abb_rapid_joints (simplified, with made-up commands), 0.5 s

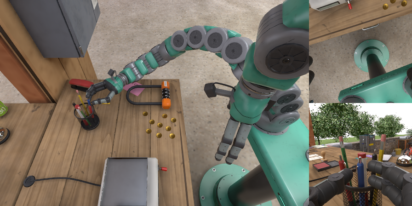R joints 3 19 26 18 74 25 -47, 834 -322 122, 75 66 6, 66 -75 0, 20, tips 0 -19 146, 12 18 146, -12 18 146. L joints -32 3 1 16 -1 35 94, 436 -14 324, 0 0 -100, -46 -89 0, 126, tips 0 75 145, 12 -74 147, -12 -74 147. Camera 639 175 705, -8 -60 -79, -99 13 0
T_ROB_R: MoveAbsJ [3.5,18.9,26.0,17.8,74.0,24.8,-46.7], v10, fine, tool0;
T_ROB_R: g_MoveTo 19.9;
T_ROB_R: Set_thumb [0.0,-19.2,145.6];
T_ROB_R: Set_index [11.5,17.9,146.4];
T_ROB_R: Set_middle [-11.5,17.9,146.4];
T_ROB_L: MoveAbsJ [-31.6,3.1,0.5,16.4,-1.2,35.1,93.6], v10, fine, tool0;
T_ROB_L: g_MoveTo 126.1;
T_ROB_L: Set_thumb [0.0,75.2,145.4];
T_ROB_L: Set_index [11.5,-74.1,146.5];
T_ROB_L: Set_middle [-11.5,-74.1,146.5];

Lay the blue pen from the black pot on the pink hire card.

T_ROB_R: MoveAbsJ [2.6,19.1,26.0,17.7,74.9,24.7,-46.5], v20, fine, tool0;
T_ROB_R: g_MoveTo 15.3;
T_ROB_R: Set_thumb [0.0,-14.2,145.6];
T_ROB_R: Set_index [11.5,13.9,146.4];
T_ROB_R: Set_middle [-11.5,13.8,146.4];
